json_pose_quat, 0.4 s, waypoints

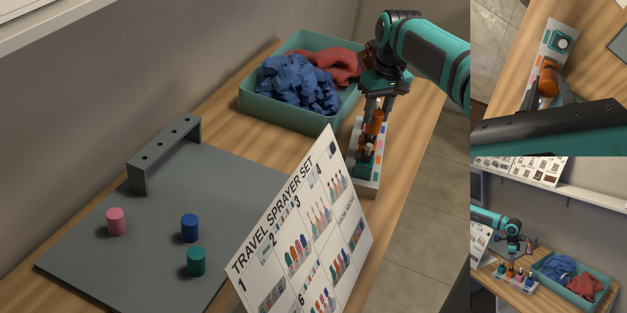R 442 -390 163, 0 0 -100, 53 85 0, 34. Base. Camera 78 595 824, 49 -61 -63, -75 -66 5
{"arm": {"position": [0.442, -0.390, 0.163], "rotation": [0.001, -0.276, -0.961, 0.001], "gripper": 0.034}, "base": [0.000, 0.000, 0.000]}

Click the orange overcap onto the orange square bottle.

{"arm": {"position": [0.443, -0.390, 0.141], "gripper": 0.028}}
